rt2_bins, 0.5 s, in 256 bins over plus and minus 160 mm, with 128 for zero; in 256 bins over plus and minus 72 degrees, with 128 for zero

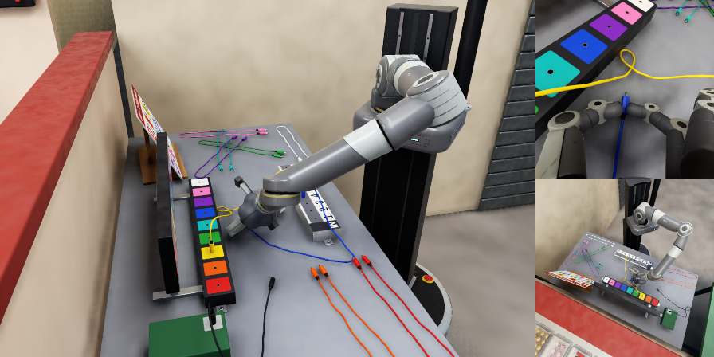R 516 -263 810, -29 -62 -73, -96 24 17, 6, tips 0 -15 158, 30 121 160, 0 13 160, -30 125 157. Base. Camera 1370 367 1535, -74 -47 -48, -53 85 -1

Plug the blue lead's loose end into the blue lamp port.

0 128 128 128 128 128 128 255 128 141 118 128 120 135 128 106 111 128 122 133 128 128 128
